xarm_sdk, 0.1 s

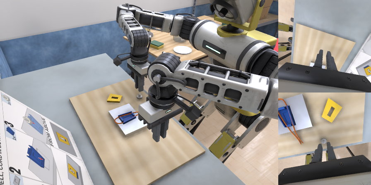R 361 -114 67, 0 0 -100, 8 -100 0, 16. L 447 185 119, 0 0 -100, 99 15 0, 13. Base. Camera 667 510 555, -35 -72 -60, -90 44 -1
right.set_servo_cartesian([360.8, -114.1, 67.0, 180.0, -0.1, 4.6])
right.set_gripper_position(123)
left.set_servo_cartesian([446.6, 185.5, 118.5, 179.9, 0.0, 98.8])
left.set_gripper_position(100)
base.move(0.0, 0.0, 0.0)

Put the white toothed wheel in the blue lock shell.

right.set_servo_cartesian([361.1, -112.1, 59.0, 180.0, 0.0, 4.6])
right.set_gripper_position(201)
left.set_servo_cartesian([446.7, 185.4, 118.4, 179.9, 0.0, 98.8])
base.move(-0.1, 0.0, 0.0)
